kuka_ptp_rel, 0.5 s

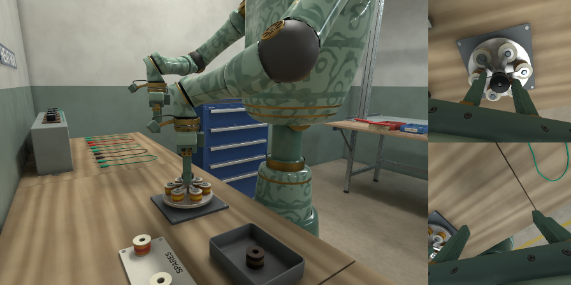R joints 46 37 -68 99 87 -105 94, 407 -182 171, 1 0 -100, -9 -100 0, 110. L joints 41 25 -80 92 72 -94 -92, 347 96 85, 0 0 -100, -15 -99 0, 44. Torso joints 511. Base. Camera 437 715 320, -25 -94 -23, -97 25 1

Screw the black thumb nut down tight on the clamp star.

L: PTP_REL {A1 -6.07, A2 -1.44, A3 8.46, A4 0.05, A5 -2.35, A6 -5.60, A7 57.17}
